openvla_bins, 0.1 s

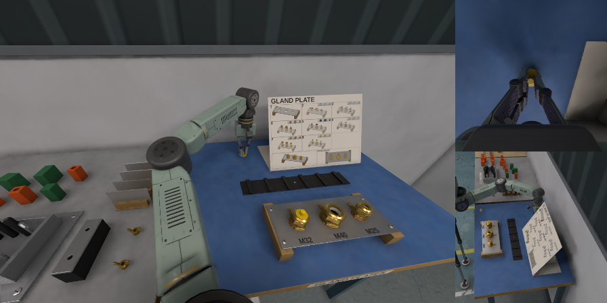R 74 -3 717, 0 81 59, 99 -8 11, 10. Base. Camera 1323, 0 -81 -58

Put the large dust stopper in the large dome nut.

128 127 128 128 128 128 19 128 128 128
